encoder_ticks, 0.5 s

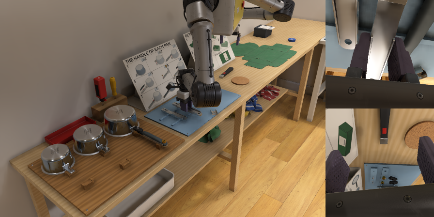R joints -67 18 46 133 57 -84 -105, 29 -465 182, 1 14 -99, -100 6 0, 94. L joints -22 39 -49 127 6 -84 38, 111 179 46, 0 0 -100, -35 -94 0, 27. Torso joints 591. Base. Camera -321 1497 865, 34 -79 -51, -93 -37 -4
1291,2254,2576,3563,2696,1092,857,94,1793,2490,1490,3496,2111,1096,2482,27,591,0,0,2048

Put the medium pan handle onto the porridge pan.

1291,2254,2576,3564,2696,1092,858,94,1741,2694,1603,3553,2251,1208,2481,0,591,0,0,2048
